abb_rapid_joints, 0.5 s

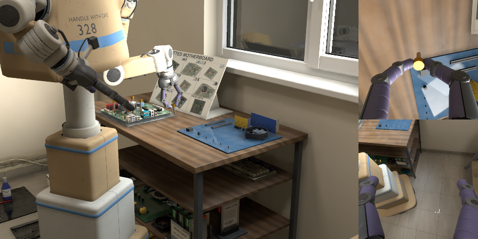R joints 24 90 -24 117 -52 34 153, 324 -313 369, 19 74 -65, 93 -35 -12, 126, tips 0 -74 146, 0 74 147. L joints -15 -10 52 122 43 -93 141, 98 525 108, 8 21 -97, 56 80 22, 12, tips 0 15 145, 0 -13 146. Torso joints 627. Base. Camera 921 -1224 651, -39 87 -30, 91 41 -1
T_ROB_R: MoveAbsJ [23.9,89.5,-23.7,117.3,-52.1,34.0,153.0], vmax, fine, tool0;
T_ROB_R: g_MoveTo 126.1;
T_ROB_R: Set_thumb [0.0,-74.4,146.1];
T_ROB_R: Set_index [0.0,73.6,146.7];
T_ROB_L: MoveAbsJ [-14.8,-10.0,52.4,122.1,42.6,-93.5,141.1], vmax, fine, tool0;
T_ROB_L: g_MoveTo 11.8;
T_ROB_L: Set_thumb [0.0,15.2,145.2];
T_ROB_L: Set_index [0.0,-13.2,145.7];
Set_torso [626.6];
Set_base [0.0,0.0,0.0];

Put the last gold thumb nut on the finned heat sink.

T_ROB_R: MoveAbsJ [23.8,89.4,-23.8,117.3,-52.2,33.9,152.9], vmax, fine, tool0;
T_ROB_L: MoveAbsJ [-14.2,-10.6,70.1,119.8,48.9,-95.8,139.1], vmax, fine, tool0;
T_ROB_L: g_MoveTo 0.2;
T_ROB_L: Set_thumb [0.0,1.4,139.4];
T_ROB_L: Set_index [0.0,7.2,135.6];
Set_torso [627.5];
